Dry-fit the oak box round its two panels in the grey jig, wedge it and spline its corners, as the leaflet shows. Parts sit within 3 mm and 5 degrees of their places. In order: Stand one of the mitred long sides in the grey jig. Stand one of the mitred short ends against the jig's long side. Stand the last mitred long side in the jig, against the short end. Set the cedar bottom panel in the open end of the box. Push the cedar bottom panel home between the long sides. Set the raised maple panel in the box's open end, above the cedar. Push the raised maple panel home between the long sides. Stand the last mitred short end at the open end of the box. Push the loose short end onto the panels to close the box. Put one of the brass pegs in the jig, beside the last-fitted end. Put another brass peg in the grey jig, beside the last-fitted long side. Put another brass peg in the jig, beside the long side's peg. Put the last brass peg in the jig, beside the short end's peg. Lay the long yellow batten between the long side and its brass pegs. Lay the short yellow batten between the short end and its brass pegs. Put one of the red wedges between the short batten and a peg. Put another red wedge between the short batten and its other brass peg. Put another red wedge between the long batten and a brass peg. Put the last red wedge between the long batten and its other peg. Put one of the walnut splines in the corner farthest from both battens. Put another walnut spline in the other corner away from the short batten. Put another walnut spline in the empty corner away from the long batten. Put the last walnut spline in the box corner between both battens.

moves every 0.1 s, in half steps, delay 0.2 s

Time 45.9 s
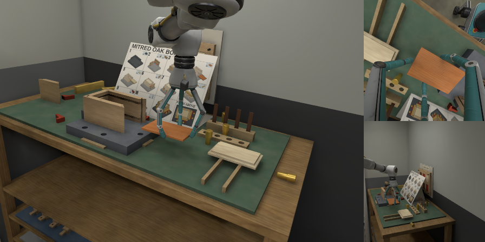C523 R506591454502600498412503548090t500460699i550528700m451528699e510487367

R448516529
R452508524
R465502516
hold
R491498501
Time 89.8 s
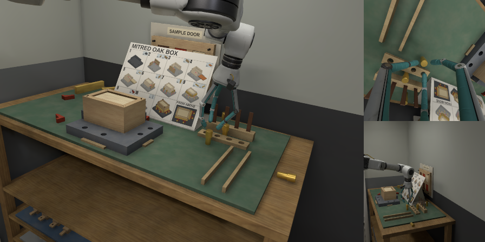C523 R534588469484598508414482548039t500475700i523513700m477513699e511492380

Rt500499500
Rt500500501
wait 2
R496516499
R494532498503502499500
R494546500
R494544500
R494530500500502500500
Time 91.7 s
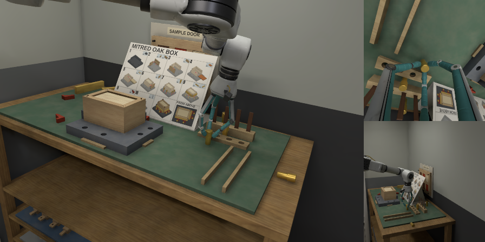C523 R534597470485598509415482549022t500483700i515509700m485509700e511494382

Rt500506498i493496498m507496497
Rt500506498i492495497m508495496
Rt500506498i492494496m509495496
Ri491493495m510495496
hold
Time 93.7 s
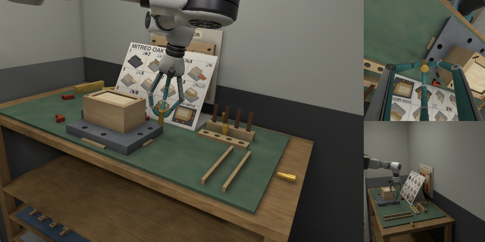C523 R489584476485598509414483549019t500484700i514508699m486508699e511492379

hold
hold
hold
hold
hold
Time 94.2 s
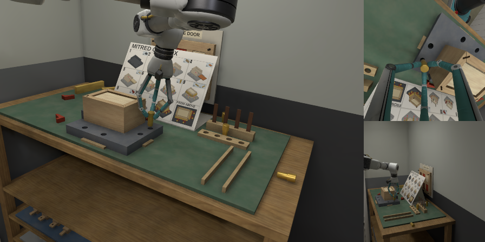C523 R483587476485598509414482549019t500484700i514508699m486508699e511493382

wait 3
R496502501498500493500
R494506500495500490500
R491510501494498487500
R494510500
R496512499498500495500
R499516497
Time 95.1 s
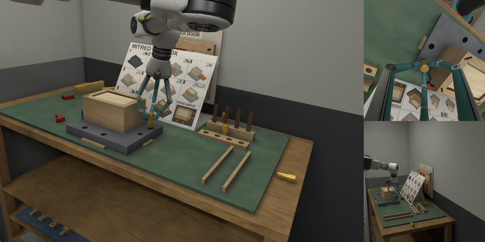C523 R483588477489599507414487549019t500484700i514508699m486508699e511494384

R499524497
R496530499
R498530499
R496526499
R496516499
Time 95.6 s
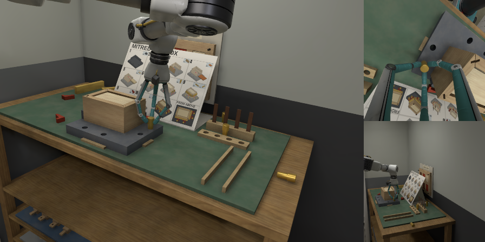C523 R483593476491599506414489549019t500484700i514508699m486508699e510495386

hold
hold
hold
hold
R499498497t500501500i499500500m500500501
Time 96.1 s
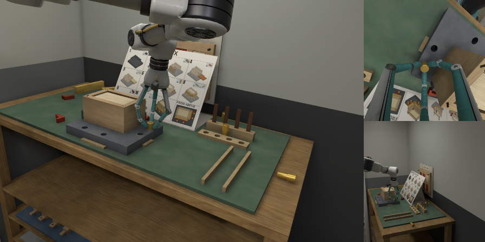C523 R483596477491599506413489549019t500484700i514508699m486508699e510497387

Rt500499500i500500501m500500501
Ri501500500m499500500
R498494499t500499500i501500499m499500499
R499474497t500498500i502501499m498501499
R503450499t500497500i502501500
R525432500500506500500t500493500i505503500m495503500
R554432502500512500500
R592448508502520501500
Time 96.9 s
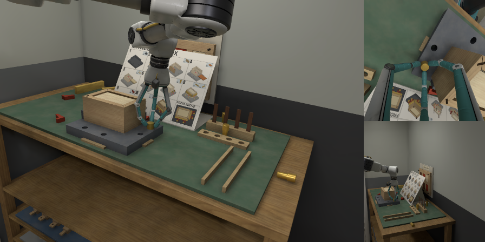C523 R483593477491599506413489549026t500481700i517509699m483509699e510496386

R617470510502526501500i501501501
R633484512503530503500
R640490512503532503500
R643492513504534501500
R642492512504532501500
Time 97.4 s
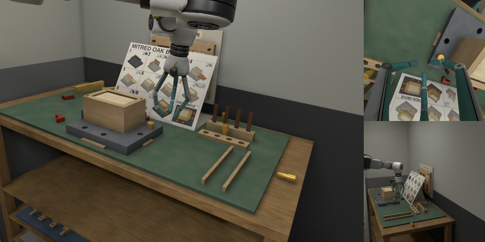C523 R501585479491599508421488560037t500475700i522512700m479512699e511492383

R641492514504532501500
R641492514504532501500e497508539
R639494514503532503500e494510549
R631498511504530501500
R601514509504524501500
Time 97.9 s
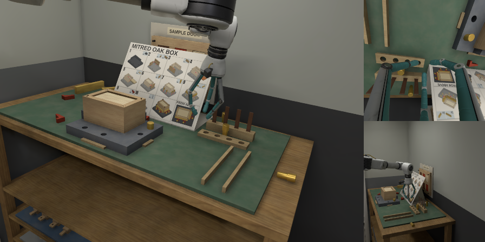C523 R533584482491599513439484577037t500475700i522512700m479512699e511494388

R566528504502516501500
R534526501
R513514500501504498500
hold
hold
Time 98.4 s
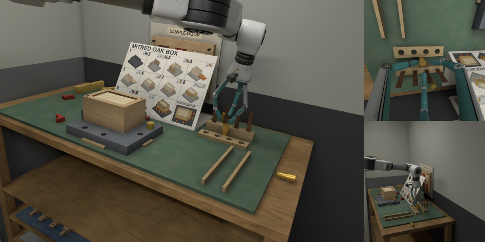C523 R550587484490598515449482584037t500475700i522512700m479512699e509496395

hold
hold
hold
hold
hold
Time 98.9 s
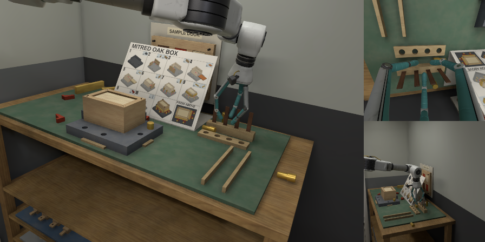C523 R551588485491598515450482585037t500475700i522512700m479512699e509496395

R492472497500496500500
R485452499501488498500
R465446503504466495500
R441462505507442492500
R424486512510424489500
R415506513513414487500
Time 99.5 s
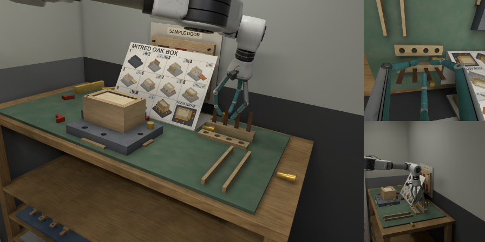C523 R549583485491598515444482581037t500475700i522512700m479512699e510495393

R413516515513412487500
R411522514513410487500
R413522513511412485500
R416524511511416485500
R427520509510428489500
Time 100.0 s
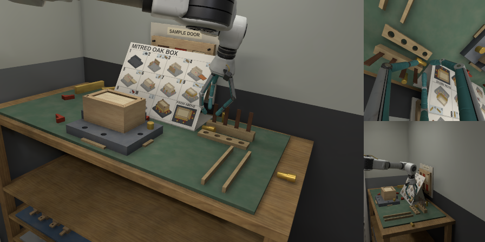C523 R532584488490598518406485530037t500475700i522512700m479512699e510495388

R445514507509444492500
R465508503506466496500
R480502502
hold
R494498498500498500500
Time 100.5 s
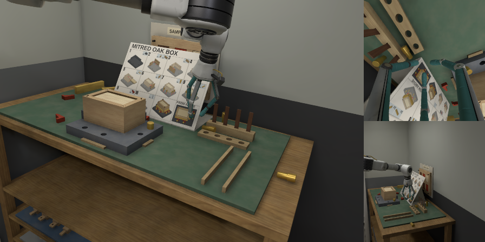C523 R520588490489598519401491490037t500475700i522512700m479512699e510495387

hold
hold
B499498500
B497491500
R499496497 B493481500
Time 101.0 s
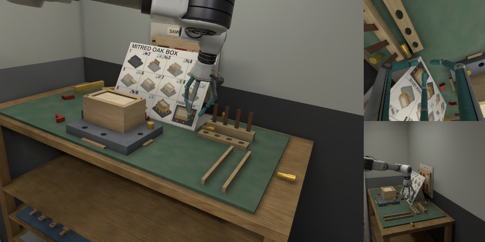C523 R519588490489597519401491487037t500475700i522512700m479512699e510495387

B490471500
B487462500
B484455500
B481450500
B480447500
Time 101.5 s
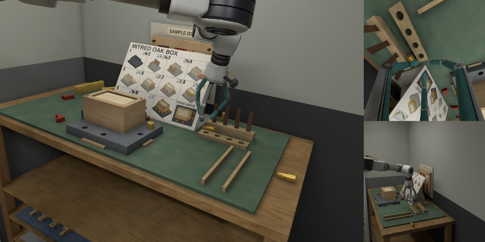C523 R535588482489598519401491487037t500475700i522512700m479512699e526496379

B480445500
B479444499
B479444499
B481447500
B483451500
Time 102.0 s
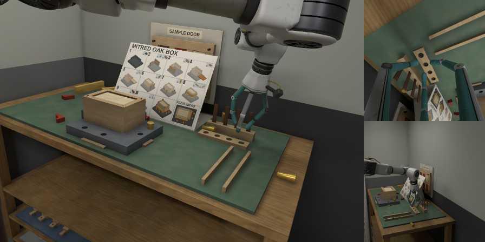C523 R561588467489597519401491487037t500475700i522512700m479512699e549495366

B484457500
B487465500
B490474500
B493483500
B497492500
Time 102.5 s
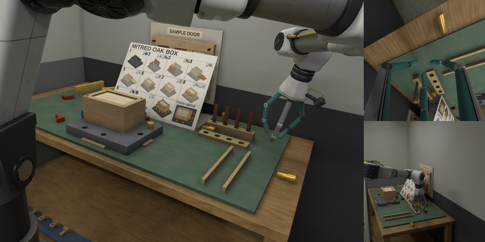C523 R584588455488597520401491487037t500475700i522512700m479512699e573495353

hold
hold
hold
hold
hold
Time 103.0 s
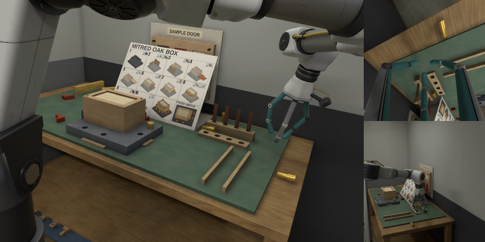C523 R585588454489597519401491487037t500475700i522512700m479512699e577495350

hold
hold
hold
hold
R495474502
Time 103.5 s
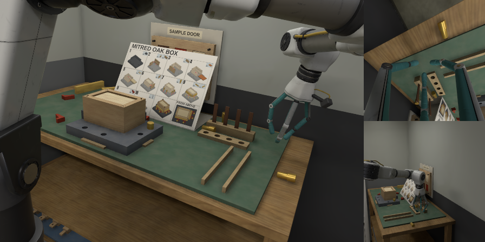C523 R586588453489597519401491487037t500475700i522512700m479512699e577495351

R490452509498504499500
R478436535497512497500
R460434562496520494500
R444448591494526494500
R433464608492532493500
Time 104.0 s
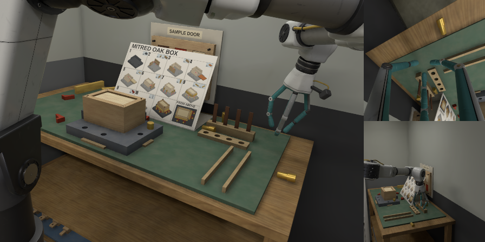C523 R585581456490598519401492491037t500475700i522512700m479512699e577495351

R429478615492534491500
R428482619493536489500
R428484619495536490500e451518631
R428484619495536490500
R428484619498536489500
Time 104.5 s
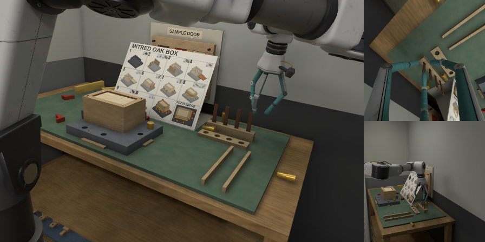C523 R573576478499599515401497513037t500475700i522512700m479512699e572500372

R428486619498536489500
R428494617498536489500
R430508613498536489500
R440538596499530489500
R451564574501524490500
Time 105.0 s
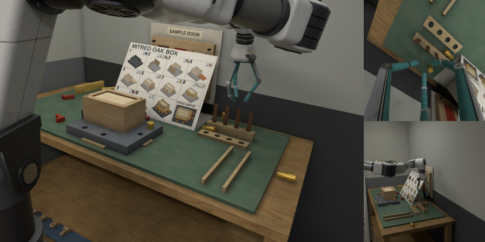C523 R559574502509599511407504538037t500475700i522512700m479512699e558502399

R470574545
R485566520501508496500
R494544506
hold
hold
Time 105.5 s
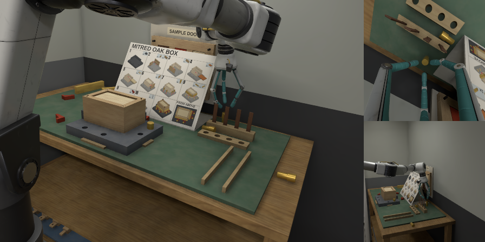C523 R552586515515599508414509550037t500475700i522512700m479512699e542507416

hold
hold
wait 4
R499514497e492502506
R501532498e487508508
R503544499
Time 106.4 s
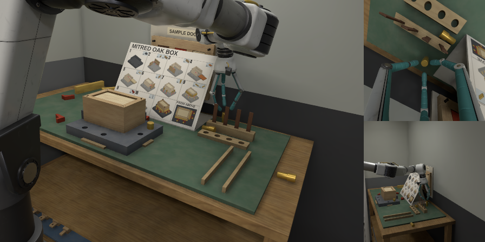C523 R552588515515598509414509550037t500475700i522512700m479512699e541509416

R503544499
R501530496
hold
hold
hold
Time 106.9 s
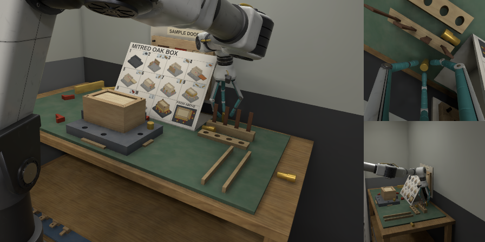C523 R553596515515599508414509550037t500475700i522512700m479512699e539511417

hold
Rt500510500i492496500m508496501
hold
Rm506497500
Rm503498499
Rt500502499i496498499m504497498
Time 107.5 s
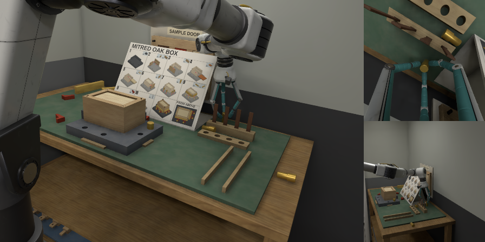C523 R553597515515598509414509550023t500483700i516509700m484509700e539511417

Rt500503498i494496498m506496497
Rt500504498i492496498m507496497
Rt500505498i491495497m508496497
Rt500506499i490495497m509496498
Rt500507499m510496498
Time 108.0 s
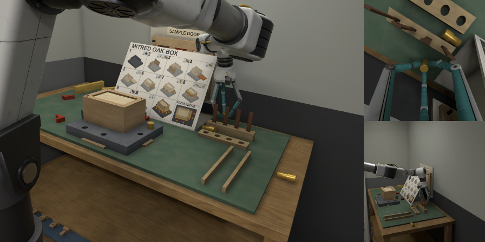C523 R553597515515598509414509550020t500484699i514508700m485508699e539511417

hold
hold
hold
R497472497
R497442497
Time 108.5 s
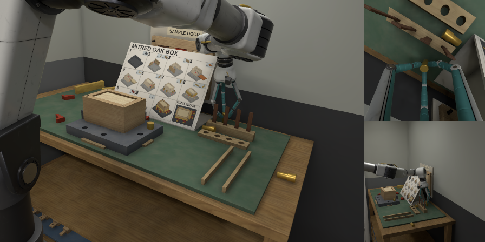C523 R553597515515598509414509550019t500484700i514508700m486508700e539511417

R498404499
R497376497
R489362488
R479360476500496500500e534446482
R461382448500492500500e552458461
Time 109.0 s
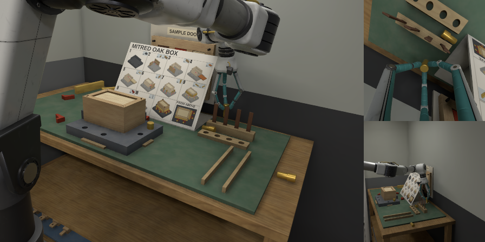C523 R553585515515598509414509550019t500485700i514509700m486508700e541507416

R439410424500486500500e564468444
R418444406498482499500
R401468401497480501500
R385480410497480501500
R374486423497482501500
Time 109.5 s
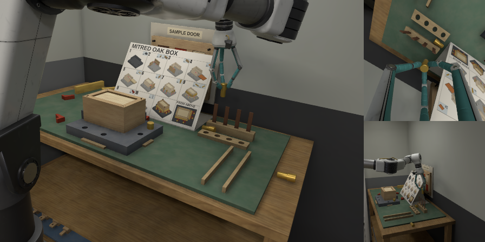C523 R545564506515598510411509544019t500485700i514509700m486508700e552499407

R362490440497482501500
R358490452497484501500
R355490459499484502500
R355490461499484502500e473504531
R357490462499484502500
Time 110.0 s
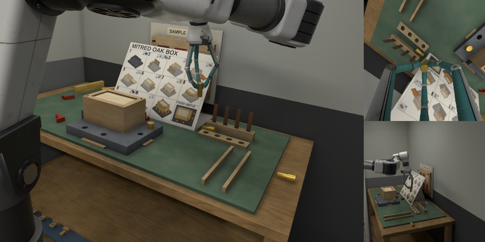C523 R521561491513598511406509532019t500485700i514509700m486508700e556500403

R357488462500484500500
R356490464500484500500
R356490464500486500500
R357490462498486499500
R355490461497484501500e440484553
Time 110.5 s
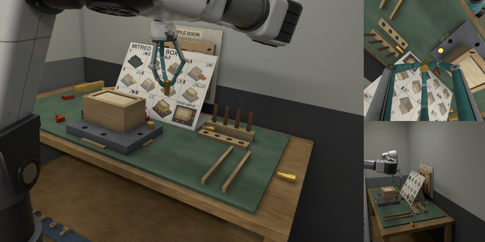C523 R492560484512598513403509522019t500485700i514509700m486508700e548501411

R355488461499484502500e438470553
R357488462500484500500e431472553
R357490462500484500500e422476554
R357494462500486500500e416464554
R358502464500486500500e411470550
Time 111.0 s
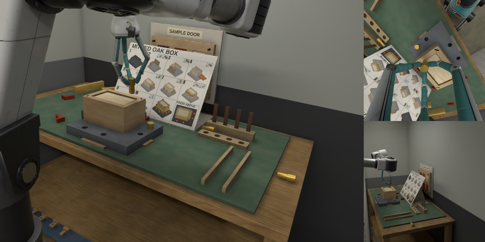C523 R463558477510599514401509511019t500485700i514509700m486508700e535499423

R364518464500486500500e407488544
R384552469499488502500e422522530
R409586475499490502500e437548519
R443612483e460564505
R470622490e478568497
